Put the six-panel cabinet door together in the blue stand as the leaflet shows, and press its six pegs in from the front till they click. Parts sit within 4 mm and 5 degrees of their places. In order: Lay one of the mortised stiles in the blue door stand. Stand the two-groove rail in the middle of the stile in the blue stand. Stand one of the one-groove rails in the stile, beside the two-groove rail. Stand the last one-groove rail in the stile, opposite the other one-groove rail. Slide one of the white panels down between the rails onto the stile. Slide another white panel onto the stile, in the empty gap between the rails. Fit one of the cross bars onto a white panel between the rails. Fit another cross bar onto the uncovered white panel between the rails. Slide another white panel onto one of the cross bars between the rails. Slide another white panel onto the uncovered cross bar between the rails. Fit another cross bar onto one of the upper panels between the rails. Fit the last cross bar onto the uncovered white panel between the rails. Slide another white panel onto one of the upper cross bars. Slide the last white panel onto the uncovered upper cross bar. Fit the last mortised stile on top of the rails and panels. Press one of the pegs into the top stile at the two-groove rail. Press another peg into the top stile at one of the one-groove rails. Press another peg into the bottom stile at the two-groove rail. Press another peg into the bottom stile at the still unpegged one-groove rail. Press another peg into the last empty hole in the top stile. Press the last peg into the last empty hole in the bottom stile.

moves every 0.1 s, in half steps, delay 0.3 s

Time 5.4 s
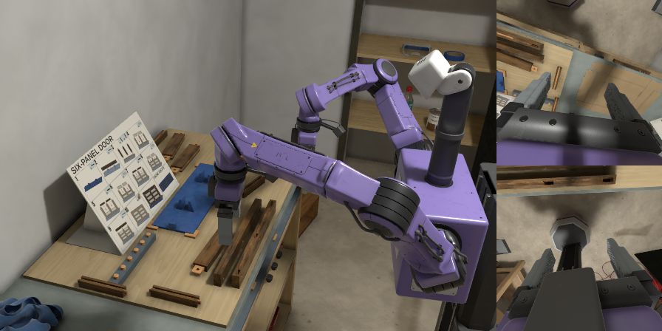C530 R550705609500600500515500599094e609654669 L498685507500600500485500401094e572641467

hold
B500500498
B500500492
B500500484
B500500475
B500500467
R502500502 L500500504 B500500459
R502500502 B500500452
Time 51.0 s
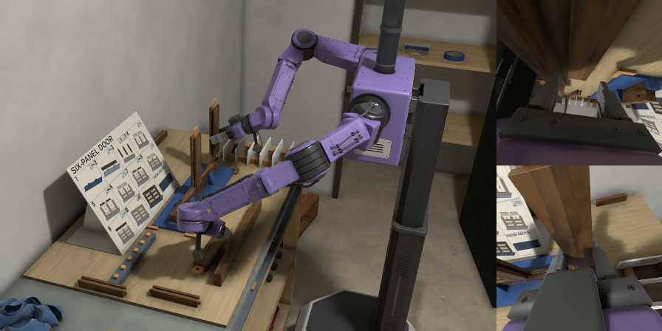C530 R479729706417549526530500595043e558656754 L487752595525571566407500536064e545669558

R500524500
R502526500
R502522500
hold
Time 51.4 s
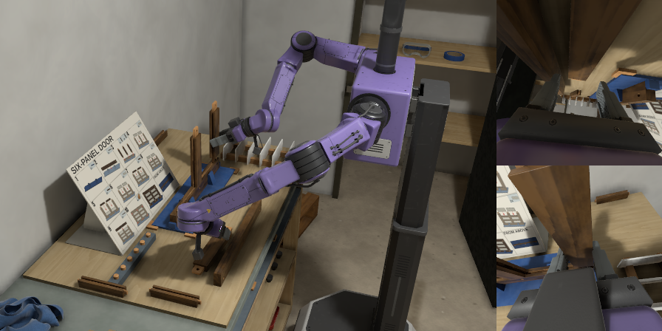C530 R479732706417550525529500596043e557658754 L487752595525571566407500536064e545669558

R500506500
hold
hold
hold
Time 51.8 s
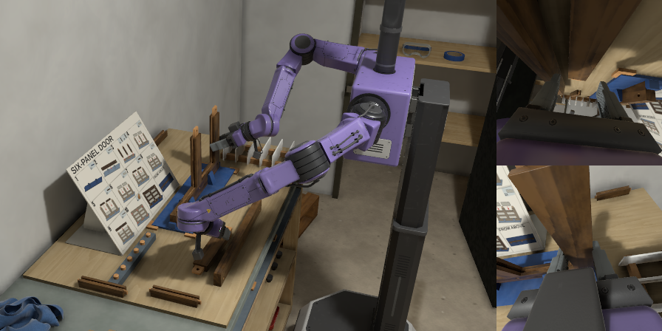C530 R479736706417550525529500596043e557660753 L487752595525571566407500536064e545669558

R500502500500500500517 L500516500
L502530500
R500500500 L502538498
R504496498 L500534500
R521486494 L502528500
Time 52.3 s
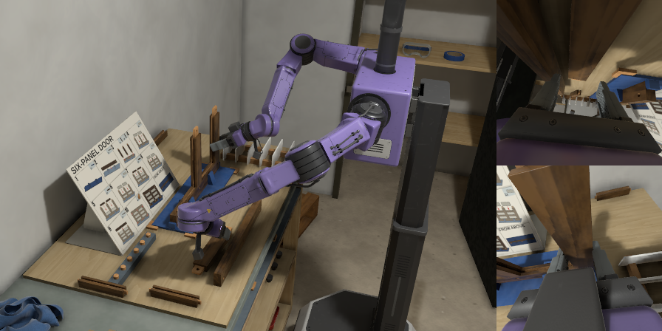C530 R479736706417549525529500596051e557660752 L487752595525571566407500536064e544669558

R540474489 L502522500
R558452491e512468520 L502514500
R565434496e518458530 L500506498500500500460
R561410511e531442544 L500500500500500500460
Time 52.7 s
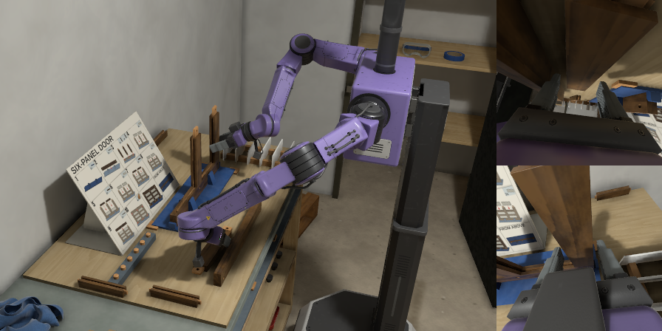C530 R480736705417549525529500596060e557660753 L487759595525571566407500536064e542672560

R553394529e542432553 L500498500500500500460
R543384542e555426561 L500498502500500502490
R538382549e563430564 L500498500500500502490
R534384554e571436563 L500500500500500500490
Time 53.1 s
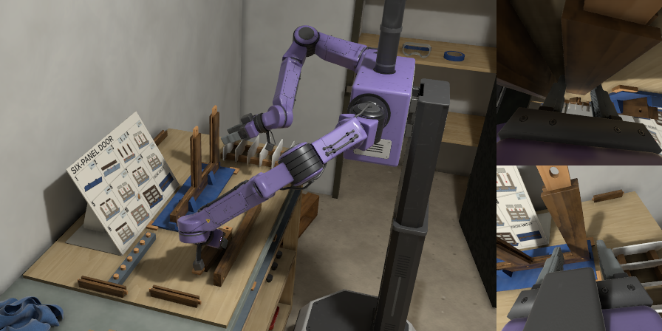C530 R491725705417549525529500596060e560652758 L487761594526570566407500536043e541672561

R531382556e579444564 L500496500
R527382558e583452560 L500476500
R527384560e588462559 L500452502
R527384562e590472557 L502438500
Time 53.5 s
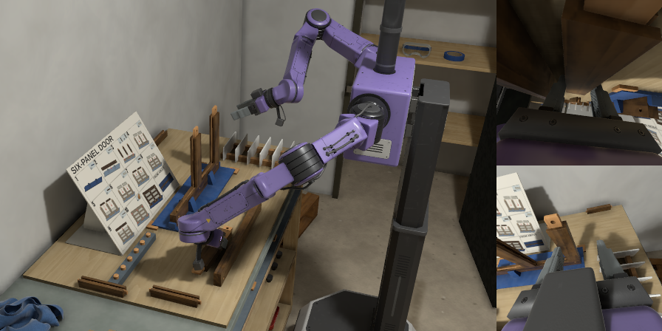C530 R498704713417549525528500596060e571640770 L487761595525571566407500536044e541672561

R529384564500502500500e590482553 L502442500
R526384566e589490549 L502462500
R524386565e585496545 L500482500
R524390567e578502538
